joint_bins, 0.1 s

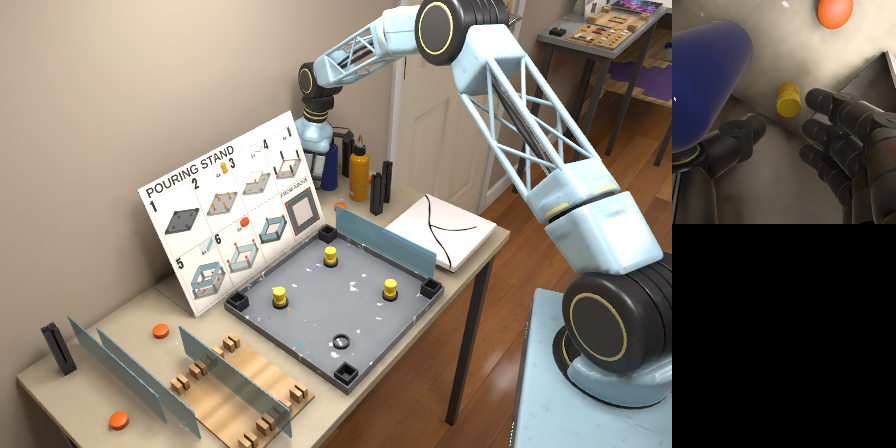R joints 44 57 11 70 -2 48 -144, 761 -512 75, 16 4 -99, -27 96 -1, 33, tips 0 -29 176, 30 28 178, 0 27 178, -30 27 178. Torso joints 550. Base. Camera 251 622 897, 27 -73 -62, -94 -35 0

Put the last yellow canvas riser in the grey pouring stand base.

124 130 123 126 129 130 130 56 128 128 128 128 128 128 128 128 128 128 128 128 128 128 128 128
